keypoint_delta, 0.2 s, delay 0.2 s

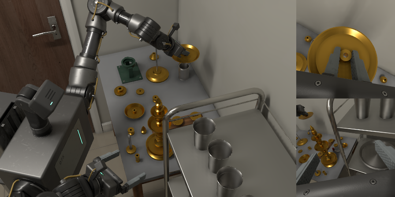R -104 903 546, 69 35 64, 69 -5 -72, 110. L 121 1039 1230, 60 69 40, 55 0 -83, 21. Base. Camera 2112, -4 74 67, 100 5 0

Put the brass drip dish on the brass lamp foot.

R499500500501500499501500499 L450439566486498524508498488 B500500500
